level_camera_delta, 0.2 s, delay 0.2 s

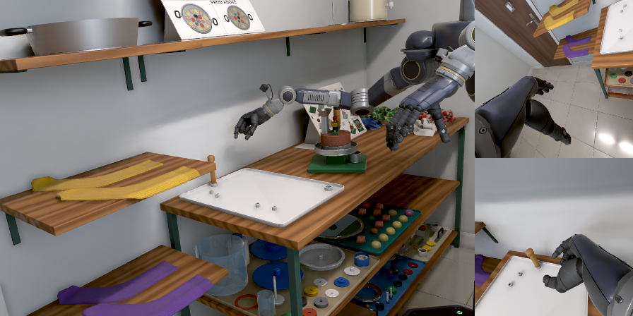R -18 384 1664, -48 71 -52, -73 1 69, 25, tips 15 19 124, 15 74 125, 6 44 74, -10 40 66, -21 39 60. L 370 259 927, 0 100 0, 100 0 2, 96, tips 15 12 123, 21 -106 124, 4 -106 125, -13 -107 122, -28 -104 102. Base. Camera 567, -3 27 96, 100 9 0

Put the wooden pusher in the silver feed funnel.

R403516459501533501499t500500500m500500500r500500500l500500500 L500500499500500500500 B500500500
